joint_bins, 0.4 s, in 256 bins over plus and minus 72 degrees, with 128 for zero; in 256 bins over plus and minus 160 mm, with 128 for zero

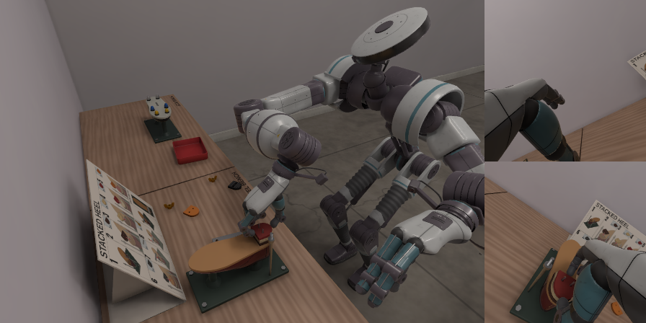R joints 119 4 -75 88 45 -98 77, 786 230 138, 2 0 -100, 100 -3 2, 31, tips 23 23 138, 24 93 140, 9 56 79. L joints 52 61 18 117 44 -63 24, 743 562 280, 61 10 -78, -78 -11 -62, 119, tips 21 14 152, 30 -130 154, 6 -130 154. Torso joints 288. Base. Camera 1097 730 761, -38 -74 -56, -88 47 -3

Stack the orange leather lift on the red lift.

130 128 131 128 130 126 126 76 127 125 132 126 131 131 128 127 134 128 128 128 128 128 128 128 255 128 128 128 128 128 128 128 128 128 128 128 128 128
